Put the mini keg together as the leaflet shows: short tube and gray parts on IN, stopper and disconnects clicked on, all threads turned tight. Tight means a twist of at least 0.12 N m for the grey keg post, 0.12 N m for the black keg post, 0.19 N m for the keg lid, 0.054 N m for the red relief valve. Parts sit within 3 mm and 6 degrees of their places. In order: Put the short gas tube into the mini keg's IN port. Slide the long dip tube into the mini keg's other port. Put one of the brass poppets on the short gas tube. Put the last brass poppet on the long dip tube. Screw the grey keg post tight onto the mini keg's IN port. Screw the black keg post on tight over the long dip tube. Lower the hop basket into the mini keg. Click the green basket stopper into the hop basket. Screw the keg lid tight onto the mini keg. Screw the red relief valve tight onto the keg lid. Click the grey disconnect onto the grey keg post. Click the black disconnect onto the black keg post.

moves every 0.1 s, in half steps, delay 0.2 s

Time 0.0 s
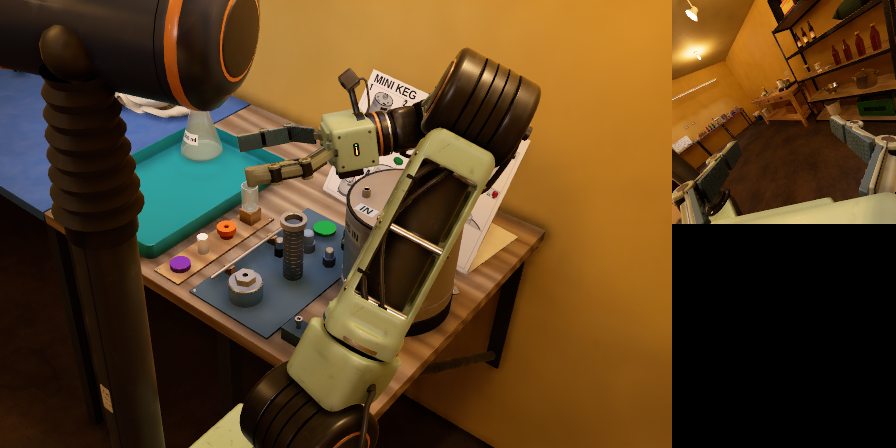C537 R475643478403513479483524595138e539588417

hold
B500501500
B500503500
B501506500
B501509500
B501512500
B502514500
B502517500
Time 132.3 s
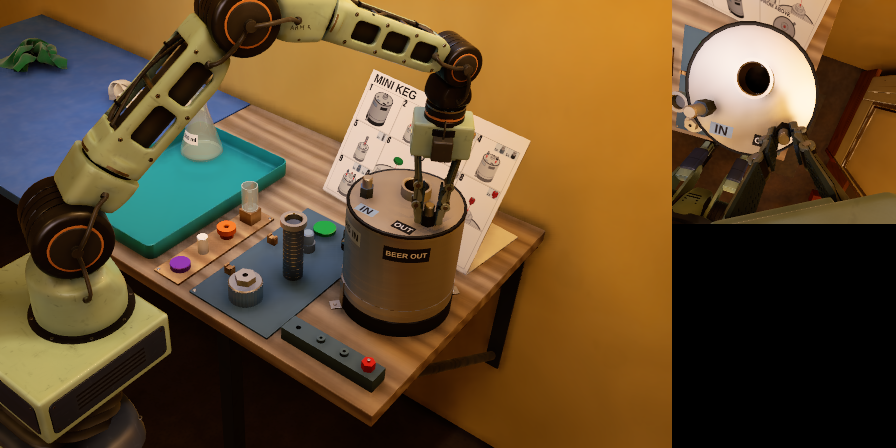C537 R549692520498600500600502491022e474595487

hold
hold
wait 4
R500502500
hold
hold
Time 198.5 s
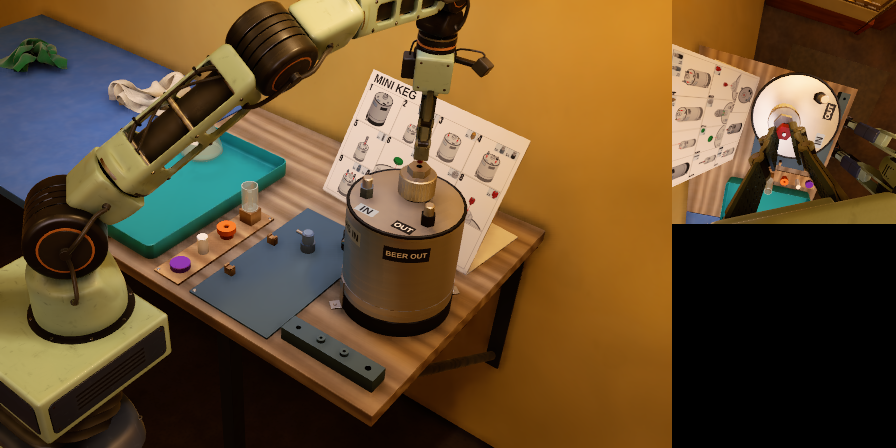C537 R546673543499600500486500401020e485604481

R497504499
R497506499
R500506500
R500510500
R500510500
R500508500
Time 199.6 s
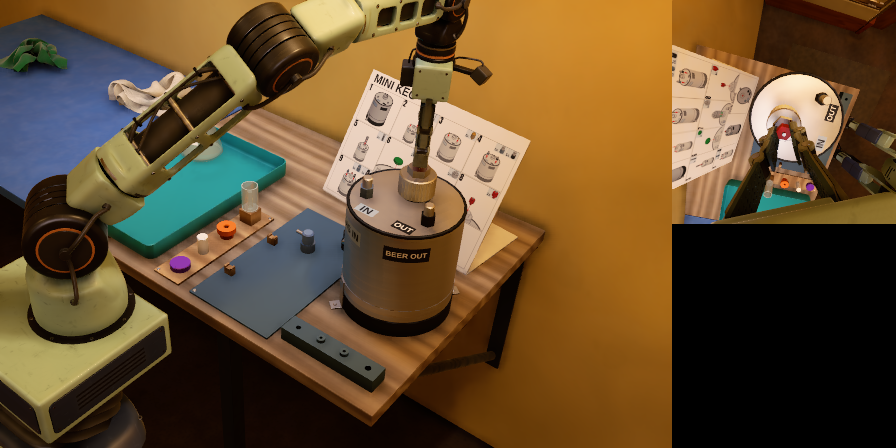C537 R546676543499600500486500401020e485604481

hold
hold
R497502499500544500500
R497502499500590500500
R497502499500606500500
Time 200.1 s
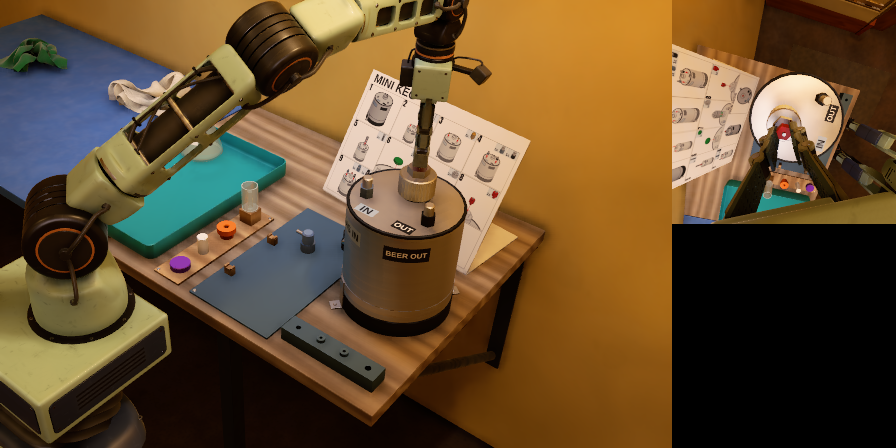C537 R546676543500600500483500402020e485604481

R499502498500606500500
R497502499500608500500e492492506
R497502499500608500500
R497502499500606500500
R497502499500606500500
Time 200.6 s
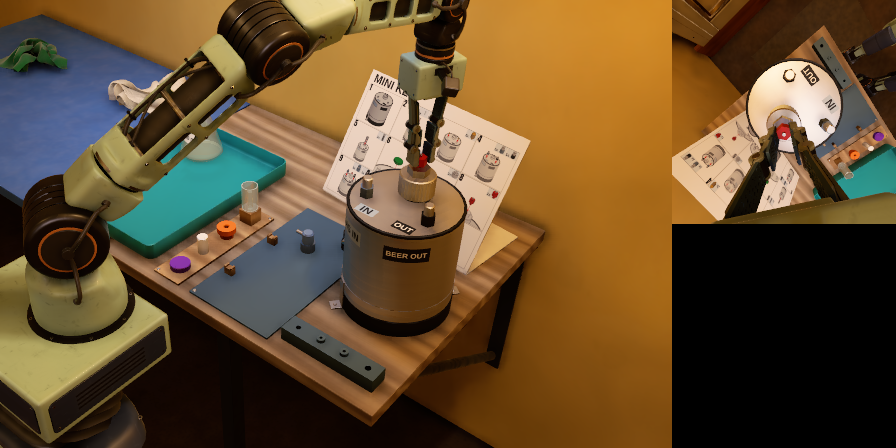C537 R546676543500600500408500461020e482602483

R497502499500606500500
R497502499498606501500
R497502499498608501500
R497502499500608500500
R497502499498606501500
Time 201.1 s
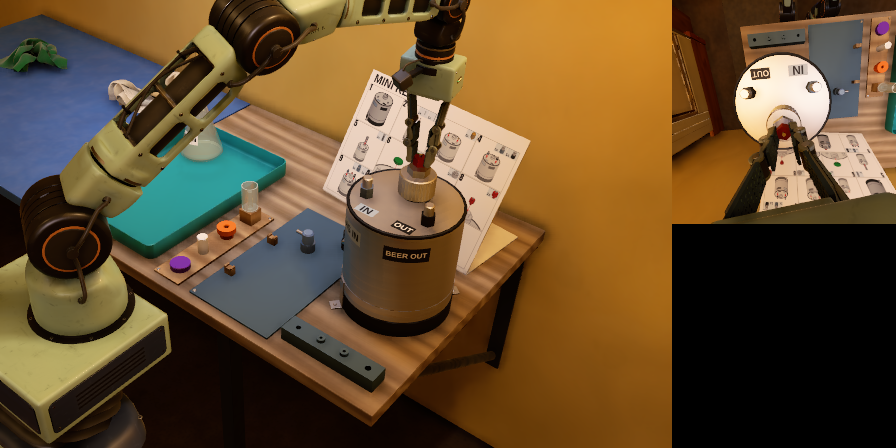C537 R546677543499600501417499556020e479600487

R497502499498606501500
R497500499498608501500
R497500499498608501500
R497500499498606501500
R497500499498604501500e494502512
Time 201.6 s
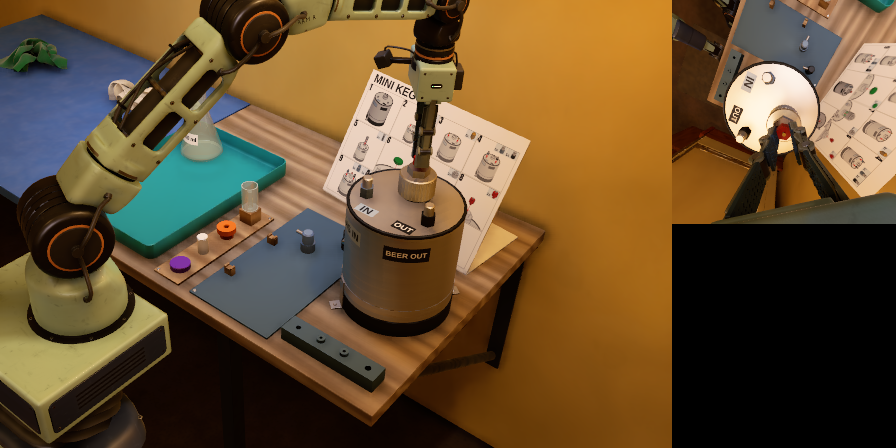C537 R546677543500600501503499600020e476599491

R497500499498606501500
R498500501500606500500
R498500501498606501500
R500500500498604501500
R500500500500606500500
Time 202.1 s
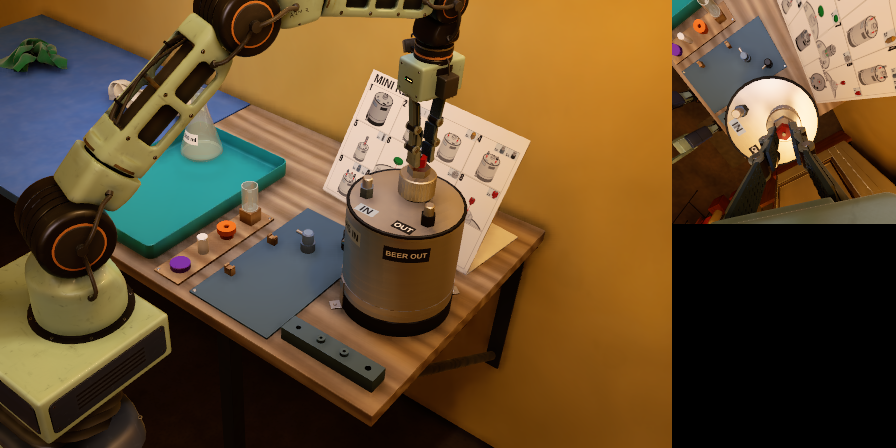C537 R546677543500600500586500551020e473598495

R500500500500606500500
R500500500500606500500
R500500500500596500500
R500500500501562502500
hold
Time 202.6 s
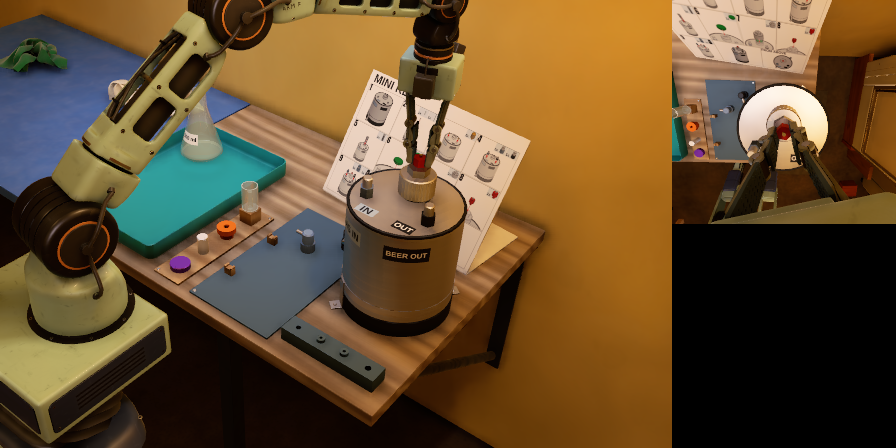C537 R546677543500600500589500455020e470599500

hold
hold
R500500500500500500514
R500500500500496500500
R499500498501476502500
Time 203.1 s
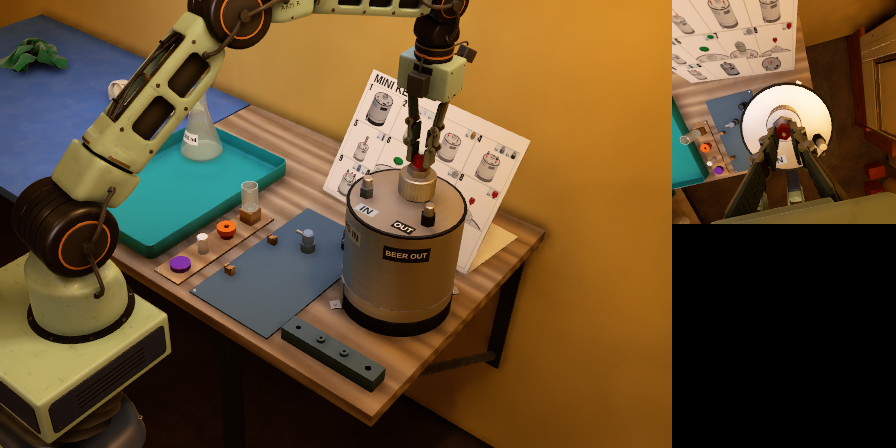C537 R546677543500600500580500440020e470600501

R499500498501450502500
R500500500500422500500
R501500502500400500500
R500500500500392500500
R500500500500392500500
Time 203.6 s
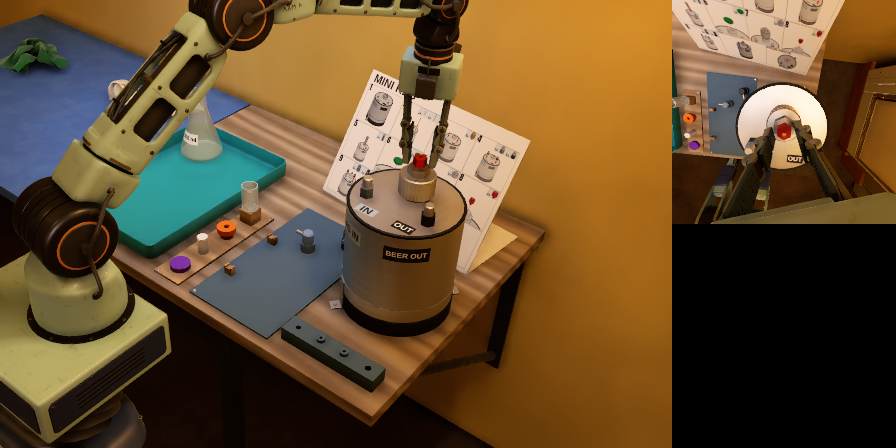C537 R546677543500600500598500482034e470599500

R500500500500392500500e514500478
R500500500501390502500
R501500497501388502500
R500500500500388500500
R498502501500390500500
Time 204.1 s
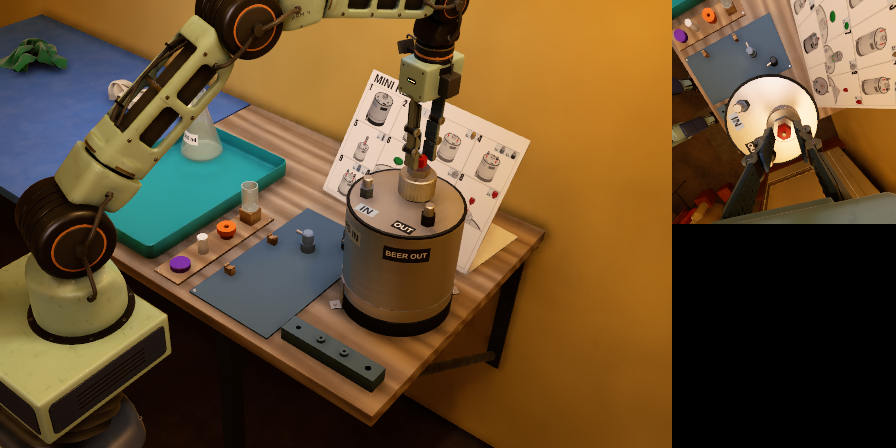C537 R546677543500600500566500575034e474599495

R500500500500392500500
R500500500500392500500
R500500500500390500500
R500502500500390500500
R500502500500390500500
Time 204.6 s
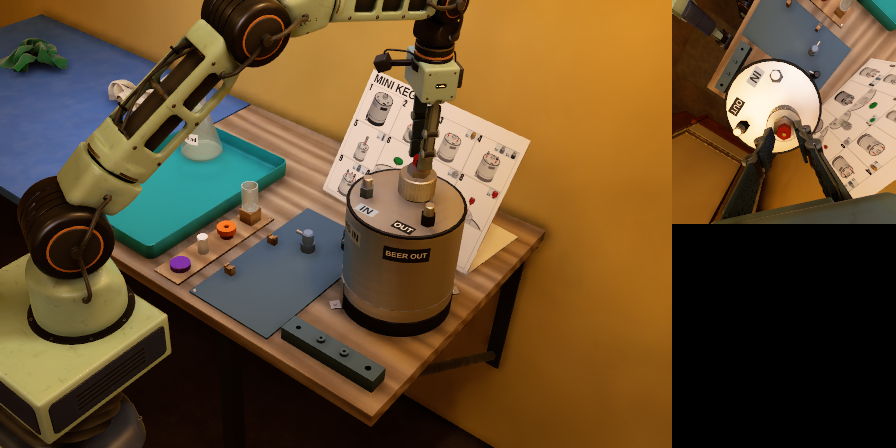C537 R546677543500600500468500595034e476599491

R500500500500390500500
R500500500500392500500
R500500500500392500500e516506482
R500500500500392500500
R500500500500390500500
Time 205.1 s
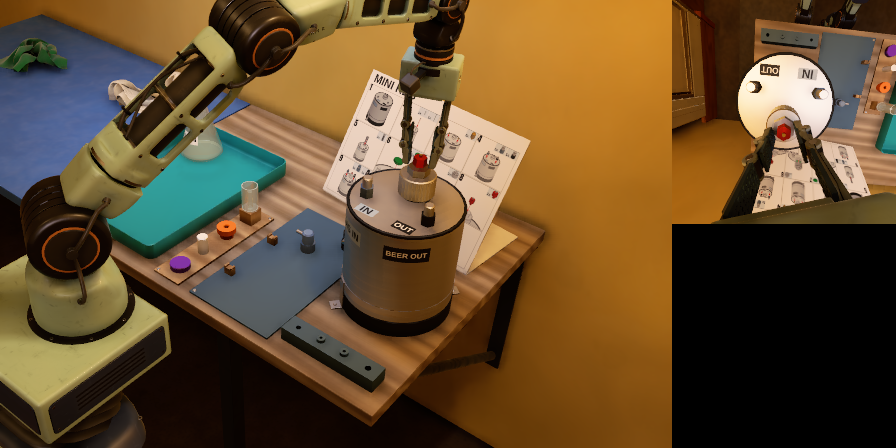C537 R546677543500600500402500519034e479600487

R498500501500390500500
R500500500500390500500
R500500500500390500500
R500502500500390500500
R500500500500398500473
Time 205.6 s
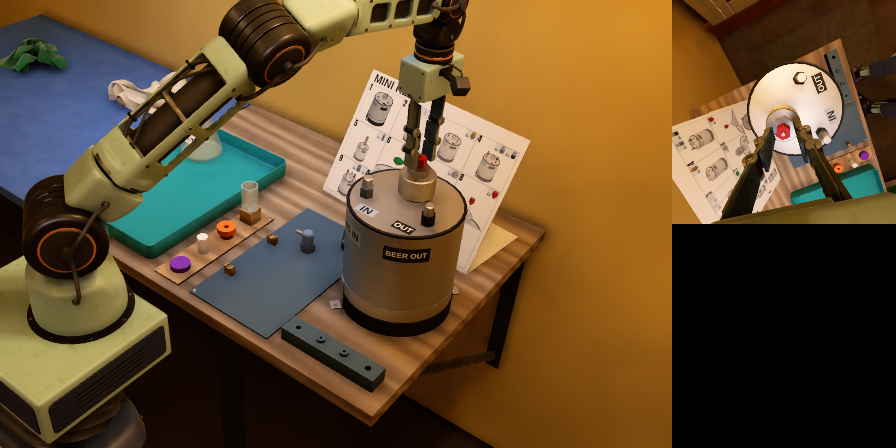C537 R546677543500600500434500425034e483602483

R500500500500436500500
R500500500500482500500
R498500501500522500500
R498500501500550500500e498498501
R498500501500578500500
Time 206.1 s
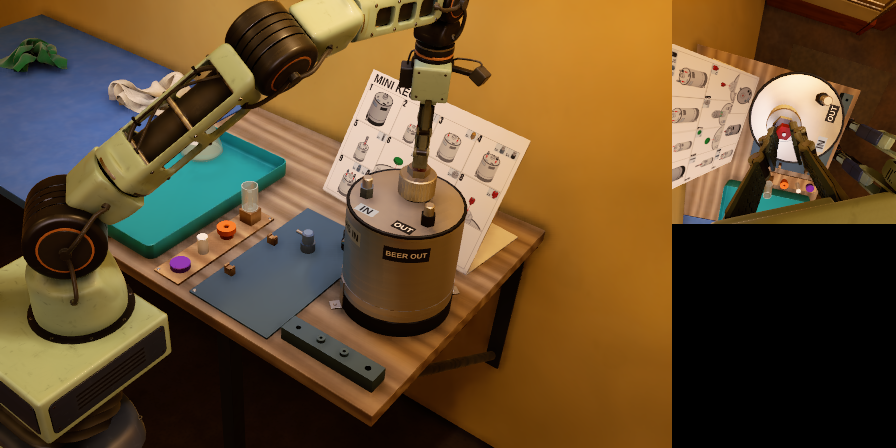C537 R546677543500600500484500401021e485604481

R500500500500600500500
R500500500500608500500
R500500500500610500500
R500500500500612500500
R500500500500608500500
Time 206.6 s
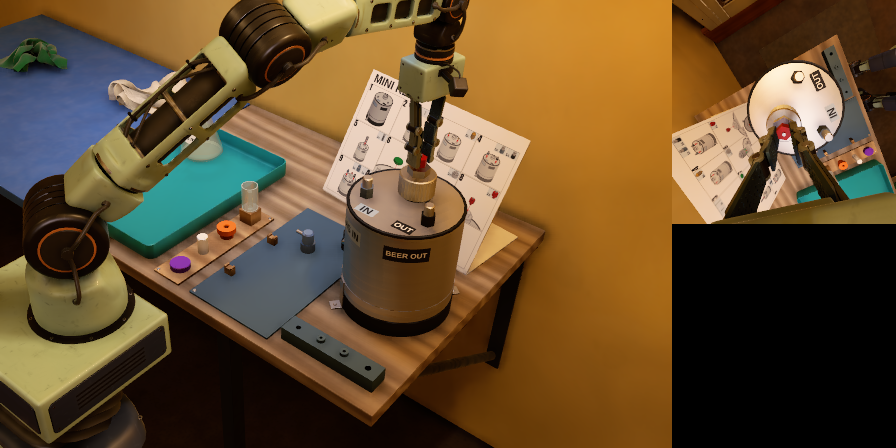C537 R546677543500600500416500446020e483602483

R499500498500608500500
R497500499500610500500
R497500499500610500500
R497500499500610500500
R497500499498610501500e493500512
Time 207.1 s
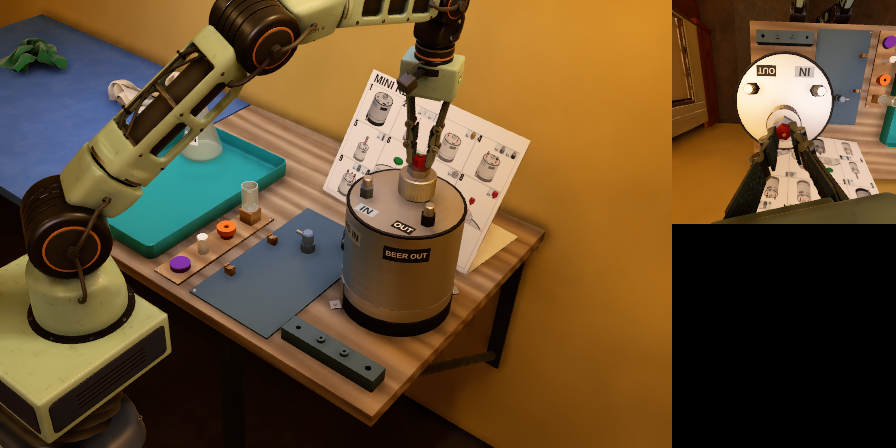C537 R546677543500600501411500545020e479600487

R497500499498612501500
R497500499500610500500
R497500499500608500500
R497498499500610500500
R498498501498610501500
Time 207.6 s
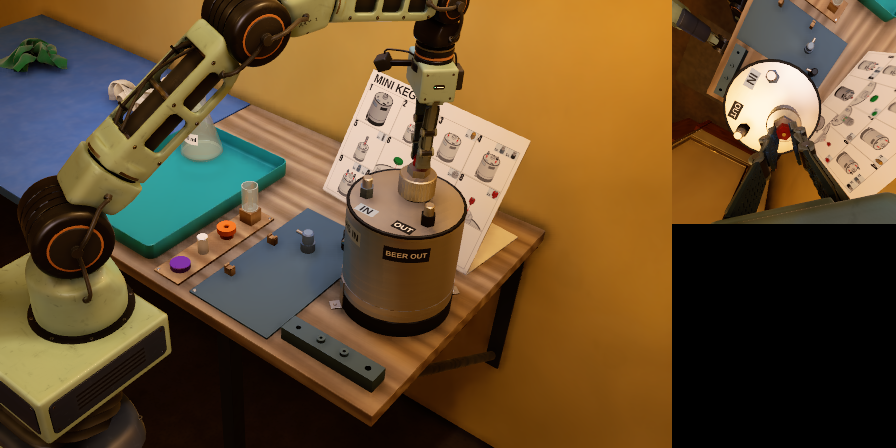C537 R546677543500600501495499600020e476599491

R498498501498608501500
R498498501500608500500
R498498501500610500500
R498498501500610500500
R498498501500608500500
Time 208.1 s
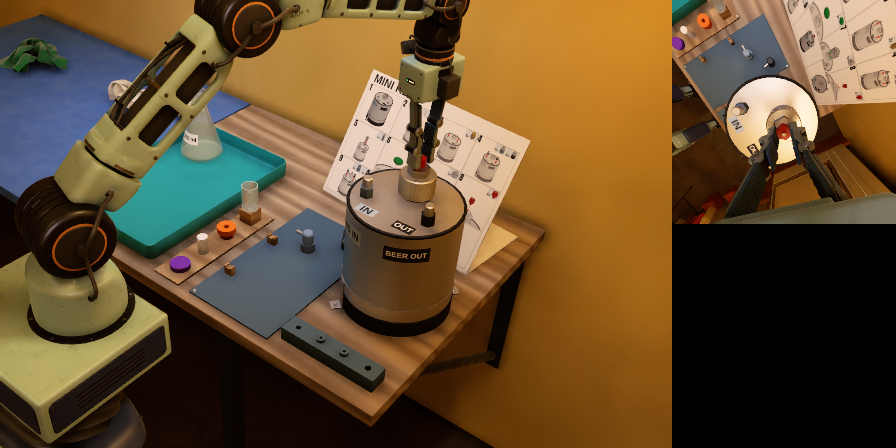C537 R546677543500600500584500555020e473599495

R500498500500610500500
R500498500500612500500e494502512
R500498500500602500500
R500498500500564500500
hold
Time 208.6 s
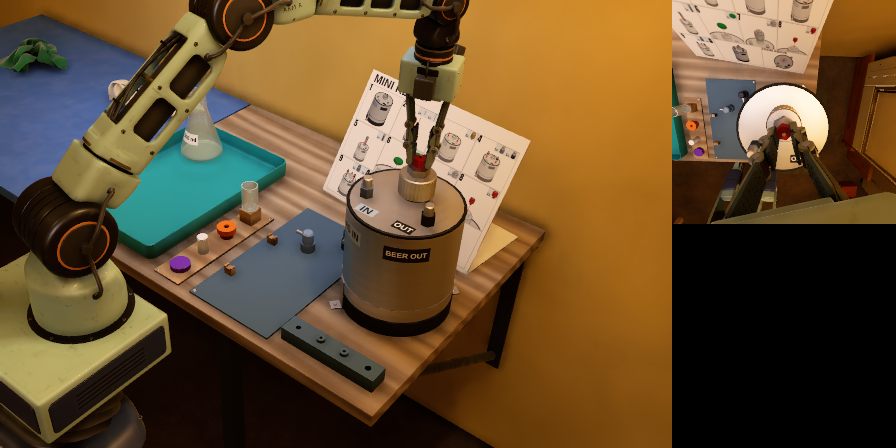C537 R546678543500600500590500456020e471599500

hold
R500498500500500500500
hold
R500498500500500500514
hold
R500498500500496500500
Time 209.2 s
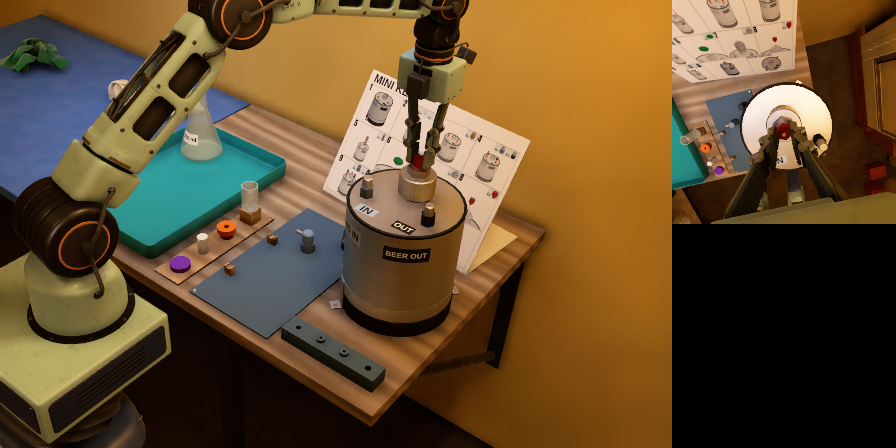C537 R546678543500600500580500440020e470600501

R500500500500476500500
R500500500500450500500
R499500498500422500500
R499502498500402500500
R500502500500392500500
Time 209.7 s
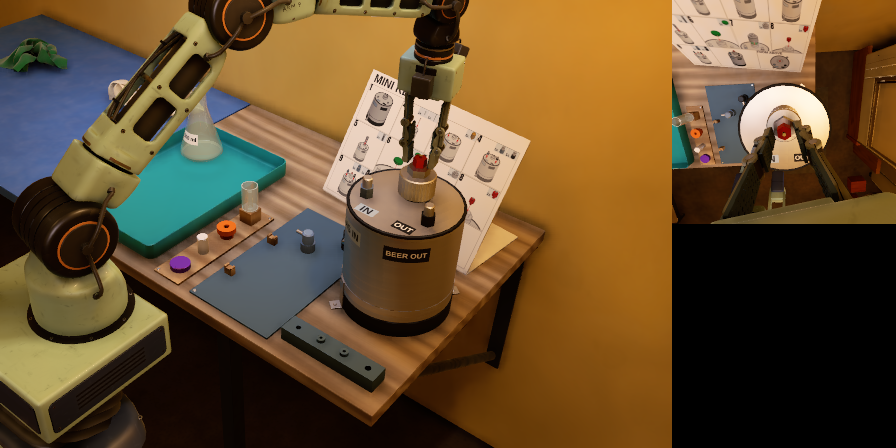C537 R546677543500600500593500463034e470599500

R500502500500392500500
R500500500500390500500
R500500500498390501500
R500500500498390501500
R500502500500392500500
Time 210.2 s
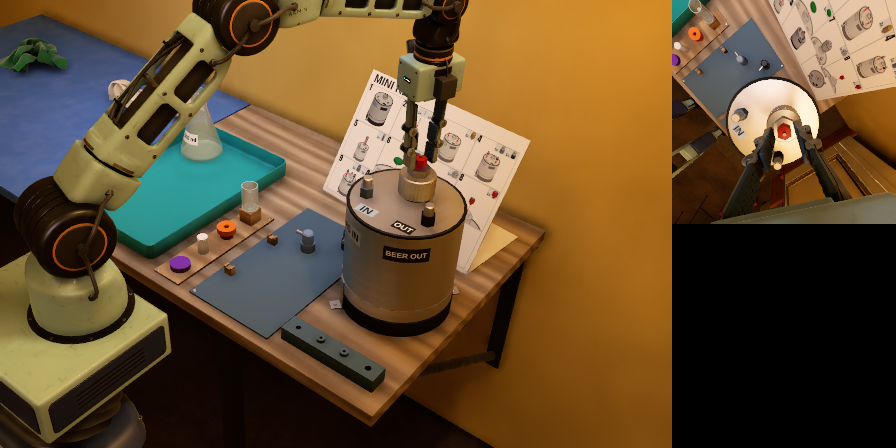C537 R546677543500600500579500561034e473599496

R500500500501392502500
R500500500501390502500e517504479
R500502500500390500500
R500500500500392500500
R500498500500392500500
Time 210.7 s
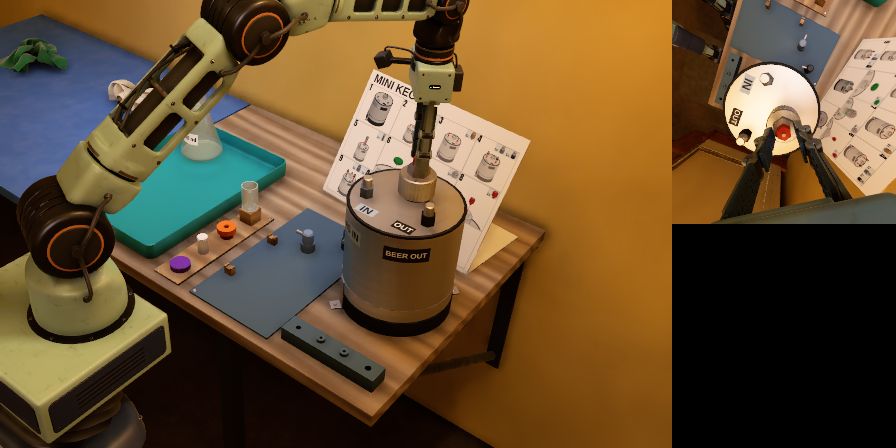C537 R546677543500600500487500599034e476599492

R500500500500390500500
R500500500500390500500
R498500501500392500500
R500500500500392500500
R500502500500390500500
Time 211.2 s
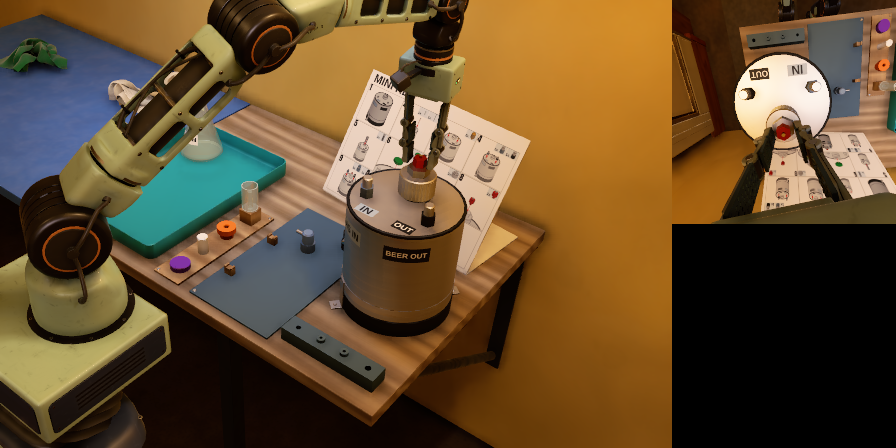C537 R546677543500600500408500539034e479600487

R500502500500390500500e518512483
R500500500500390500500
R500500500500392500500
R500500500500390500500
R500500500500390500500
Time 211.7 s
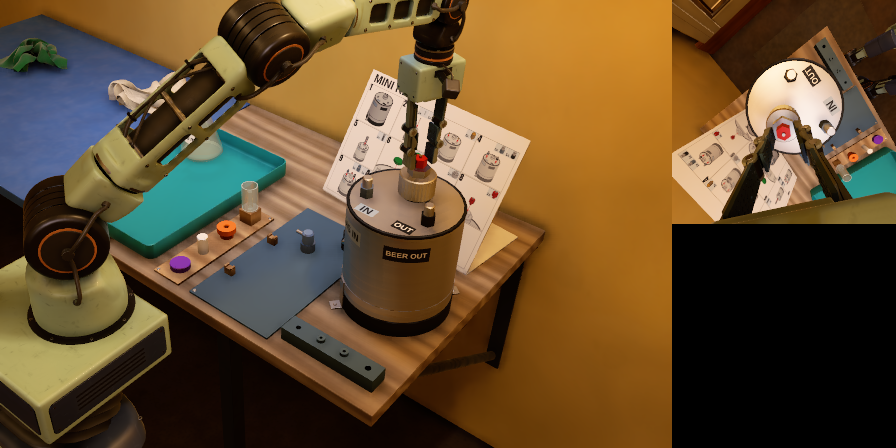C537 R546677543500600500420500440034e483602483

R500500500500398500473
R500500500500436500500
R500500500500482500500
R500500500500522500500
R500500500500550500500
